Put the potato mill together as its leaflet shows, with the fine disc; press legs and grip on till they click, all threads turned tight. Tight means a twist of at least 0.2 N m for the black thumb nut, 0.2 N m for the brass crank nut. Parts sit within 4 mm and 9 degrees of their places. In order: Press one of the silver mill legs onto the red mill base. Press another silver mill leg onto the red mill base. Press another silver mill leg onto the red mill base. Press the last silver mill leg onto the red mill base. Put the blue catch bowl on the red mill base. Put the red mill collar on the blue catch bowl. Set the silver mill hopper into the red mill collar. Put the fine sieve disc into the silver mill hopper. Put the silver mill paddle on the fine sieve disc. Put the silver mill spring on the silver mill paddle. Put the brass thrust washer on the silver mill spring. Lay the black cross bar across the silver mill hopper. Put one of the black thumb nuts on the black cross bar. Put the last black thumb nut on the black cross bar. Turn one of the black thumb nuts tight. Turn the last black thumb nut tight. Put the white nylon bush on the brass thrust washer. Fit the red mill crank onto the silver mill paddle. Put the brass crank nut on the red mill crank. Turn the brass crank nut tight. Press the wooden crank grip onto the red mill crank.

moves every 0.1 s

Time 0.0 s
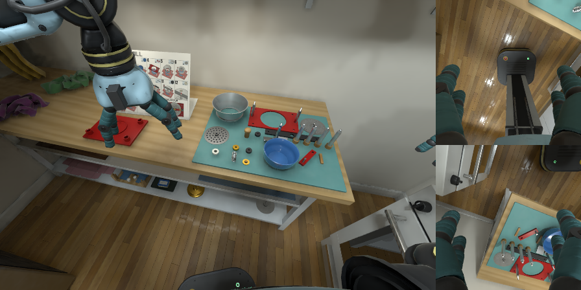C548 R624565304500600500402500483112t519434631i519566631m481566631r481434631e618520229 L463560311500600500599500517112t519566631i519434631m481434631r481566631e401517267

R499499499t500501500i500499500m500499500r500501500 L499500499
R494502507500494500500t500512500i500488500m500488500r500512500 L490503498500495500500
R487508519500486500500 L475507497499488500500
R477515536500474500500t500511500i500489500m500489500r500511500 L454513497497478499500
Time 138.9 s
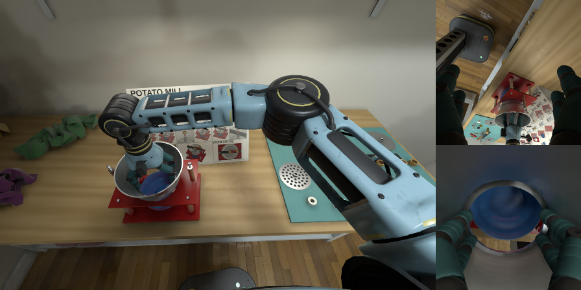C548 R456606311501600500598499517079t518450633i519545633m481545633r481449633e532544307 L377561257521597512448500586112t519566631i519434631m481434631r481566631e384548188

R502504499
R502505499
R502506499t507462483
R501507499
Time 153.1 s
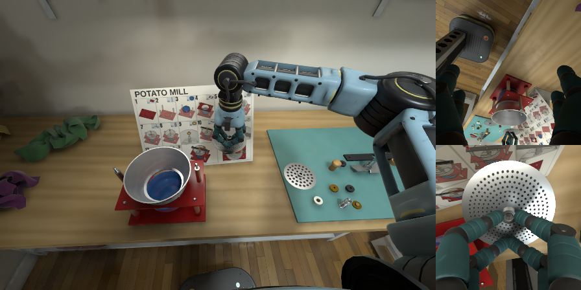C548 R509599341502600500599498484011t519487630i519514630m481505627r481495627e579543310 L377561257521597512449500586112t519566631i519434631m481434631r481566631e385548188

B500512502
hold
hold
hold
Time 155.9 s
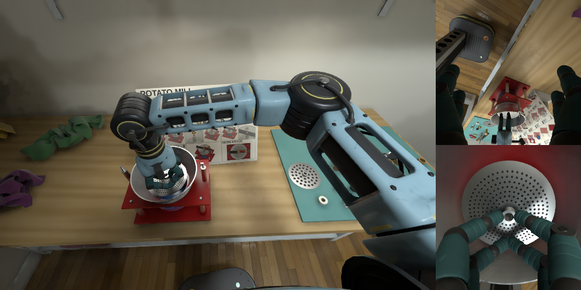C548 R466602306502600501590498543011t519487630i519514630m481505627r481495627e542543310 L377561257521597512448500586112t519566631i519434631m481434631r481566631e384548188

R503512499
R503512499
R502510499
R502507499
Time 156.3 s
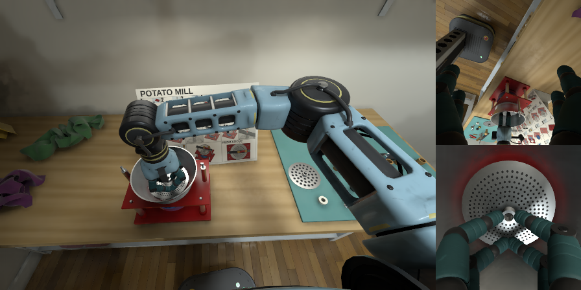C548 R466606306500600500590500543011t519487630i519514630m481505627r481495627e543546311 L377561257521597512448500586112t519566631i519434631m481434631r481566631e384548188

R501505499
R501505499
R501506499
R501507499
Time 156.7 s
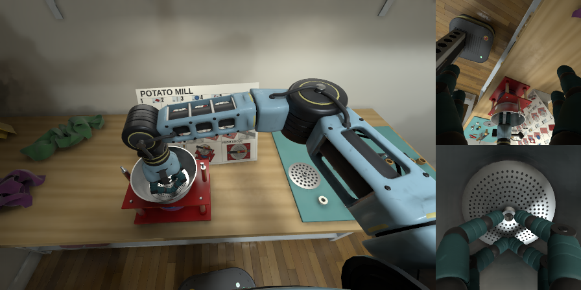C548 R466608306501600500590500543011t519487630i519514630m481505627r481495627e543547311 L377561257521597512448500586112t519566631i519434631m481434631r481566631e384548188

R501505499
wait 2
Rt500513495i500479490m500487493r500513493
R501499500t500504498i500492497m500496498r500505498
R501498500t500499500i500501500m500501500r500499500
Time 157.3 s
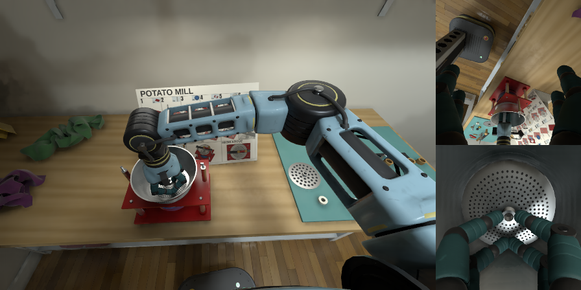C548 R466610306500600500590500543012t518487630i519514630m481505627r481494627e542548311 L377561257521597512448500586112t519566631i519434631m481434631r481566631e384548188

R501495500t500497500i500503500m500503500r500497500
R501482499t500496500i500505500m500505500r500495500
R502467499t500493500i500507500m500510502r500490502
R505449499500501500500i500505501m500511503r500489503
